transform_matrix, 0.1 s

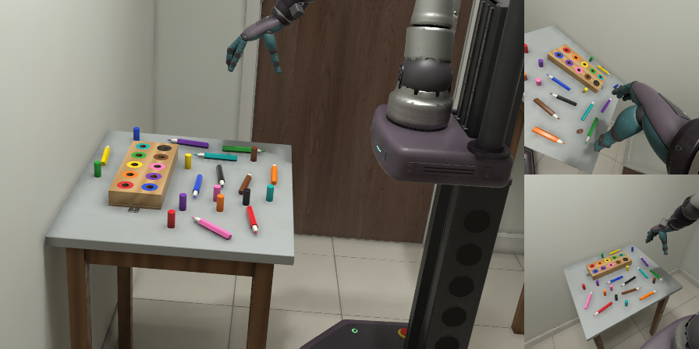R 436 -203 264, 0 0 -100, 100 0 0, 96, tips 15 -12 123, 21 106 124, 4 106 125, -13 107 122, -28 104 102. Base. Camera 480 1491 790, -5 -90 -44, -100 1 8
matrix: 0.000 1.000 -0.003 0.436 1.000 0.000 0.000 -0.203 0.000 -0.003 -1.000 0.264; gripper: 0.096; thumb: 0.015 -0.012 0.123; index: 0.021 0.106 0.124; middle: 0.004 0.106 0.125; ring: -0.013 0.107 0.122; little: -0.028 0.104 0.102
base: 0.000 0.000 0.000

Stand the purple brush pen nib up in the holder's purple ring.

matrix: 0.000 1.000 -0.001 0.436 1.000 0.000 -0.001 -0.203 -0.001 -0.001 -1.000 0.264
base: 0.042 -0.005 -0.023
